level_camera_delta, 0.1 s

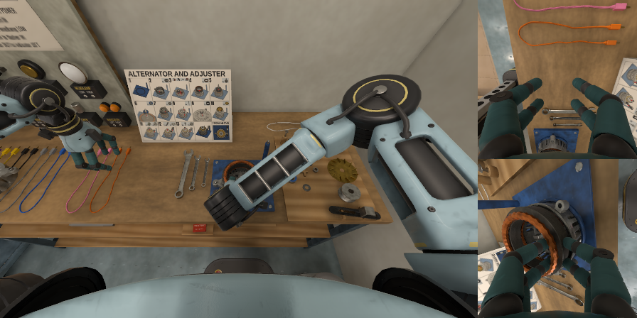R -5 506 228, 9 85 53, -21 53 -82, 14, tips 18 -15 130, 19 15 130, -19 15 130, -19 -15 130. L -414 422 299, 0 100 0, -1 0 100, 44, tips 19 30 131, 19 -30 131, -19 -30 131, -19 30 131. Base. Head 0 54. Camera 579, 0 82 58, 100 0 0

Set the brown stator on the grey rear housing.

R500501499502500500486t501529483i499459471m499459470r499541469 L500500499i500500500m500500500r500500500 B500500500 E500500
